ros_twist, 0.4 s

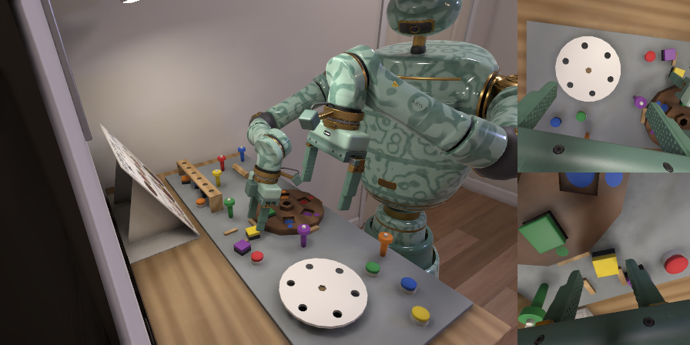R 571 -157 61, 25 -10 -96, 36 93 -1, 54. L 592 73 255, 22 -7 -97, -31 -95 0, 110. Base. Camera 1019 376 550, -59 -67 -45, -73 68 -5

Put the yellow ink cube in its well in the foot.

right_twist: {linear: {x: 0.019, y: 0.000, z: -0.042}, angular: {x: 0.00, y: -0.02, z: -0.04}}
right_gripper: {position: 0.054}
left_twist: {linear: {x: 0.000, y: 0.000, z: 0.000}, angular: {x: 0.00, y: 0.00, z: 0.00}}
left_gripper: {position: 0.110}
cmd_vel: {linear: {x: 0.000, y: 0.000}, angular: {z: 0.000}}
